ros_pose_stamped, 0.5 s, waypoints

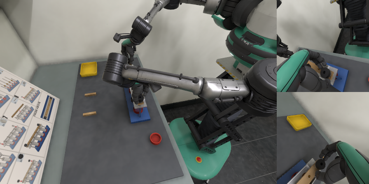R 536 -227 160, 0 -1 -100, 33 -94 0, 35, tips 15 22 124, 24 72 125, 6 72 125, -10 41 66, -21 39 60. L 538 51 160, 1 -1 -100, 66 75 -1, 36, tips 15 -21 124, 24 -72 125, 6 -72 125, -10 -40 66, -22 -40 59. Base. Camera 619 401 551, -15 -69 -71, -98 21 0
right_pose: {position: {x: 0.5358, y: -0.2273, z: 0.1602}, orientation: {x: 0.986, y: 0.166, z: -0.002, w: 0.002}}
right_gripper: {position: 0.0355}
right_thumb: {thumb_x: 0.0150, thumb_y: 0.0216, thumb_z: 0.1244}
right_index: {index_x: 0.0241, index_y: 0.0719, index_z: 0.1254}
right_middle: {middle_x: 0.0063, middle_y: 0.0721, middle_z: 0.1251}
right_ring: {ring_x: -0.0096, ring_y: 0.0405, ring_z: 0.0656}
right_little: {little_x: -0.0210, little_y: 0.0388, little_z: 0.0598}
left_pose: {position: {x: 0.5375, y: 0.0508, z: 0.1598}, orientation: {x: 0.352, y: 0.936, z: -0.006, w: 0.005}}
left_gripper: {position: 0.0359}
left_thumb: {thumb_x: 0.0146, thumb_y: -0.0210, thumb_z: 0.1241}
left_index: {index_x: 0.0238, index_y: -0.0722, index_z: 0.1250}
left_middle: {middle_x: 0.0063, middle_y: -0.0718, middle_z: 0.1250}
left_ring: {ring_x: -0.0100, ring_y: -0.0403, ring_z: 0.0658}
left_little: {little_x: -0.0218, little_y: -0.0396, little_z: 0.0591}
base: {forward: 0.0000, left: 0.0000, turn_left: 0.000}

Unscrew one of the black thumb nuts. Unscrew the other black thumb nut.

right_pose: {position: {x: 0.5360, y: -0.2279, z: 0.1602}, orientation: {x: 0.967, y: 0.253, z: -0.002, w: 0.003}}
right_gripper: {position: 0.0096}
right_thumb: {thumb_x: 0.0160, thumb_y: 0.0339, thumb_z: 0.1223}
right_index: {index_x: 0.0228, index_y: 0.0623, index_z: 0.1242}
right_middle: {middle_x: 0.0063, middle_y: 0.0637, middle_z: 0.1239}
right_ring: {ring_x: -0.0096, ring_y: 0.0405, ring_z: 0.0645}
right_little: {little_x: -0.0210, little_y: 0.0398, little_z: 0.0576}
left_pose: {position: {x: 0.5378, y: 0.0501, z: 0.1592}, orientation: {x: 0.265, y: 0.964, z: -0.005, w: 0.005}}
left_gripper: {position: 0.0092}
left_thumb: {thumb_x: 0.0166, thumb_y: -0.0376, thumb_z: 0.1216}
left_index: {index_x: 0.0230, index_y: -0.0635, index_z: 0.1242}
left_middle: {middle_x: 0.0063, middle_y: -0.0632, middle_z: 0.1233}
left_ring: {ring_x: -0.0100, ring_y: -0.0403, ring_z: 0.0628}
left_little: {little_x: -0.0208, little_y: -0.0396, little_z: 0.0571}
base: {forward: 0.0001, left: -0.0001, turn_left: 0.000}
